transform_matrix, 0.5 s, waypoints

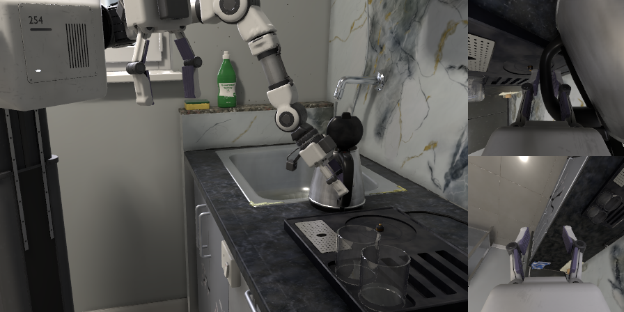R 670 -258 389, 11 0 -99, 33 94 3, 61. L 740 318 93, 66 5 -75, 11 98 16, 25. Camera 1056 -725 470, -50 82 -27, 85 52 -1
right matrix: -0.939 0.327 0.108 0.670 0.329 0.944 -0.003 -0.258 -0.103 0.032 -0.994 0.389; gripper: 0.061
left matrix: -0.745 0.105 0.658 0.740 0.184 0.982 0.052 0.318 -0.641 0.160 -0.751 0.093; gripper: 0.025

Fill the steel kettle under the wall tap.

right matrix: -0.939 0.327 0.108 0.670 0.329 0.944 -0.003 -0.257 -0.103 0.032 -0.994 0.389
left matrix: -0.748 0.105 0.655 0.739 0.185 0.981 0.054 0.319 -0.637 0.162 -0.754 0.091; gripper: 0.024
